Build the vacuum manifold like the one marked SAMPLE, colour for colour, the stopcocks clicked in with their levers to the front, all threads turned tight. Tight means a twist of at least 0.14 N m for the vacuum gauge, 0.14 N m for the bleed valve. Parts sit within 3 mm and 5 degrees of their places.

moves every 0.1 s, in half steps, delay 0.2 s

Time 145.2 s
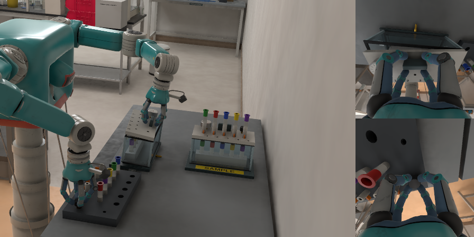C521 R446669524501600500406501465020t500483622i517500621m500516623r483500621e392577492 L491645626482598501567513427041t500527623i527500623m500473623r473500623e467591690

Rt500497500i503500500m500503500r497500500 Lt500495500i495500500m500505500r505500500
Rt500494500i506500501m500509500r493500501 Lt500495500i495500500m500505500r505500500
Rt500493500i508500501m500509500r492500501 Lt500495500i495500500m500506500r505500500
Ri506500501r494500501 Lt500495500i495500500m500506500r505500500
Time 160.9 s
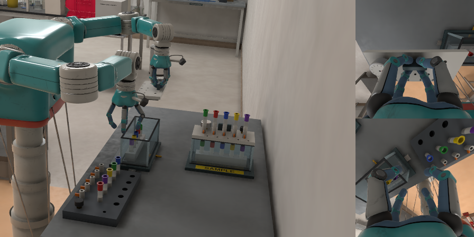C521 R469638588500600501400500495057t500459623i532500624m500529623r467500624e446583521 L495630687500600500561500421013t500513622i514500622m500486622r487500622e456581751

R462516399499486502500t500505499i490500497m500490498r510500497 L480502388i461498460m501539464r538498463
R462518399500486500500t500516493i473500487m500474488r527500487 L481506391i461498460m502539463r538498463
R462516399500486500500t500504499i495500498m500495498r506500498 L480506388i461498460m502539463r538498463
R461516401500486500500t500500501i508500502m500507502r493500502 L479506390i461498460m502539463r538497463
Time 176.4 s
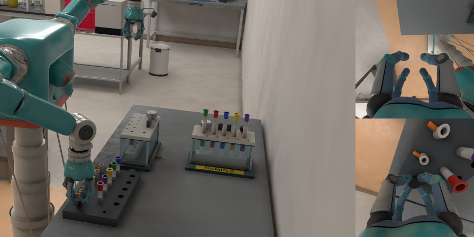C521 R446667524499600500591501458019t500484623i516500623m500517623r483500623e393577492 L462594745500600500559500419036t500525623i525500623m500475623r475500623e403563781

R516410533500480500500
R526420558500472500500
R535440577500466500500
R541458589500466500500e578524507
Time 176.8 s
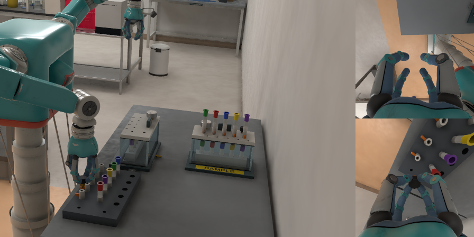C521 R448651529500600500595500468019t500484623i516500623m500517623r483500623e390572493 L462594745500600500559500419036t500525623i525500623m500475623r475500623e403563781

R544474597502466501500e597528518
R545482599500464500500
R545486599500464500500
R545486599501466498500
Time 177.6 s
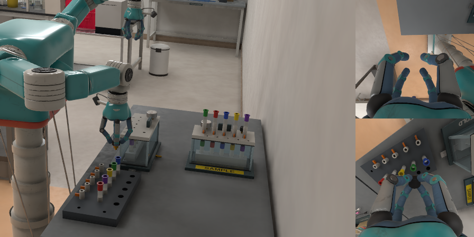C521 R467640570500600500598500519019t500484623i516500623m500516623r483500623e429583505 L462594745500600500559500419036t500525623i525500623m500475623r475500623e403564781

R545486599501466498500e574500584
R545486599501466498500
R541490595500466500500
R540494591500468500500
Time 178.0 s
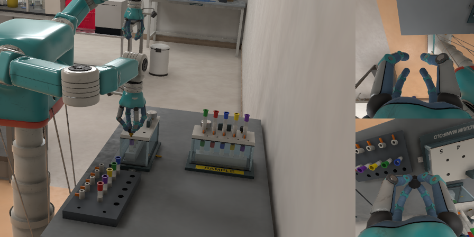C521 R476638592500600500590500543019t500484623i516500623m500516623r483500623e447585522 L462594745500600500559500419036t500525623i525500623m500475623r475500623e403563781

R532504571501476498500
R518512543
R507514519
hold
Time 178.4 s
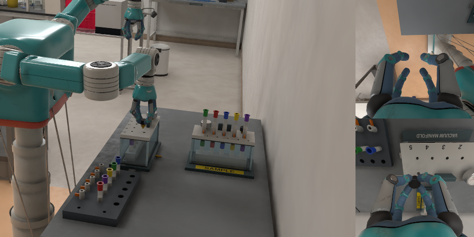C521 R484638609500600500579500561019t500484623i516500623m500516623r483500623e457586540 L462594745500600500559500419036t500525623i525500623m500475623r475500623e403564781

hold
hold
hold
R498498499500498500500
hold
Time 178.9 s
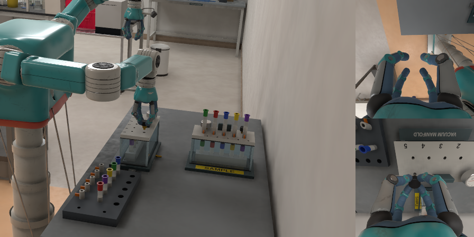C521 R485640610501600500580500561019t500484623i516500623m500516623r483500623e458588542 L462594745500600500559500419036t500525623i525500623m500475623r475500623e403564781

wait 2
R497498501
R497502501
R497506501
R499508502
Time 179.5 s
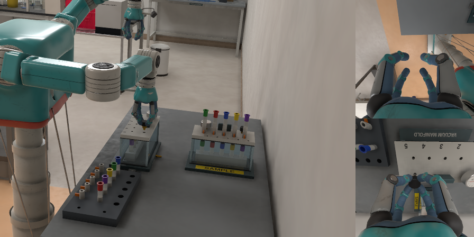C521 R485640610500600500579500561019t500484623i516500623m500516623r483500623e458588542 L462594745500600500559500419036t500525623i525500623m500475623r475500623e403564781

R499508502
R498508499
R498508499
R498508499
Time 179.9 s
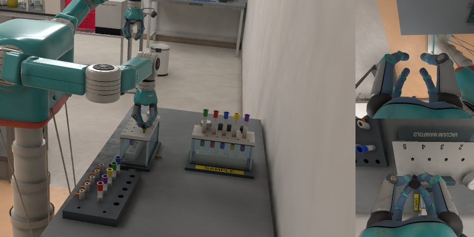C521 R485642611500600500579500561019t500484623i516500623m500516623r483500623e458589543 L462594745500600500559500419036t500525623i525500623m500475623r475500623e403564781

R498506499
R498498499
hold
hold
hold
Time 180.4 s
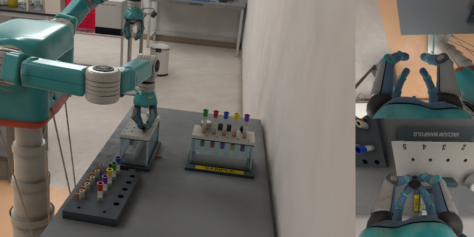C521 R484644610500600500579500561019t500484623i516500623m500516623r483500623e458590542 L462594745500600500559500419036t500525623i525500623m500475623r475500623e403564781

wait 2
R498498499500514500500
R498500499500532500500
R498500499500564500500
R498500499500592500500
R498500499500604500500
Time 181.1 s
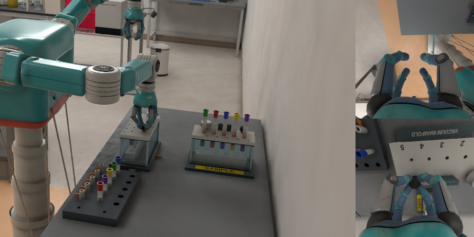C521 R484644610500600500585500552019t500484623i516500623m500516623r483500623e458590542 L462594745500600500559500419036t500525623i525500623m500475623r475500623e403564781

R498500499500608500500
R498500499500610500500
R498500499500610500500
R498500499500608500500
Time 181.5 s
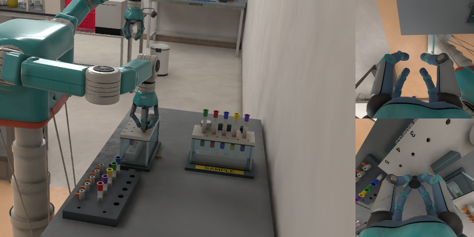C521 R485644610500600500599500483019t500484623i516500623m500517623r483500623e458590543 L462594745500600500559500419036t500525623i525500623m500475623r475500623e403564781

R498500499500608500500
R498500499500608500500
R497500501500610500500
R497500501498610499500
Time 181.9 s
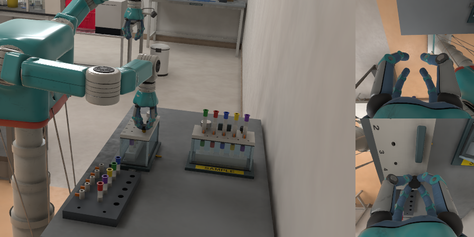C521 R485644610500600500557500418019t500484623i516500623m500516623r483500623e458590543 L462594745500600500559500419036t500525623i525500623m500475623r475500623e403564781

R496500500500608500500
R496500500501608498500
R497500501500608500500
R497500501500610500500
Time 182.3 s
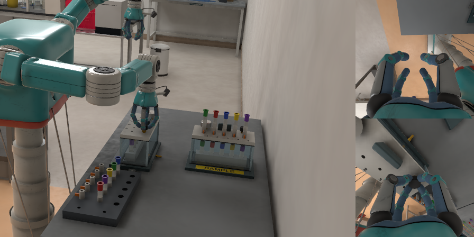C521 R485644610500600500481500402019t500484623i516500623m500516623r483500623e458591543 L462594745500600500559500419036t500525623i525500623m500475623r475500623e403564781

R497500501500608500500
R497500501500608500500
R497500501500610500500
R497500501500610500500
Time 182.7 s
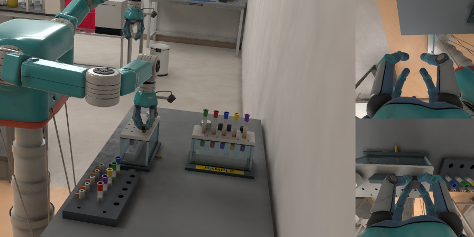C521 R485644610500600500417500445019t500484623i516500623m500516623r483500623e458591543 L462594745500600500559500419036t500525623i525500623m500475623r475500623e403564781

R497500501500608500500t500515492r521499488
R497500501500608500500
R499500502500608500500
R499500502500610500500
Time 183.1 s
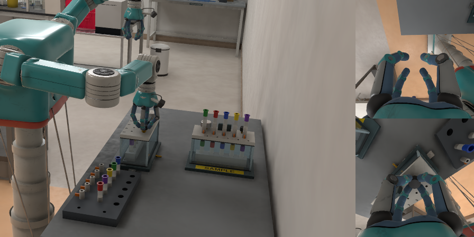C521 R484644610500600500402500521019t500484623i516500623m500516623r483500623e458592543 L462594745500600500559500419036t500525623i525500623m500475623r475500623e403564781

R499500502501610498500
R499500502501610498500
R499500502500600500500
R499500502500564500500
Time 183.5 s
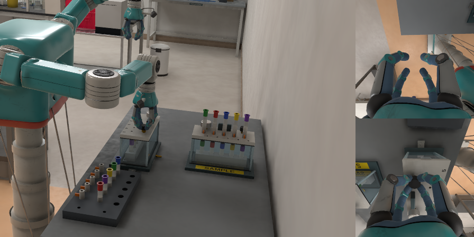C521 R484644610500600500447500585019t500484623i516500623m500516623r483500623e458593542 L462594745500600500559500419036t500525623i525500623m500475623r475500623e403564781

hold
R500500500500504500500
hold
Rt500512494i482499491m500482491r516499492
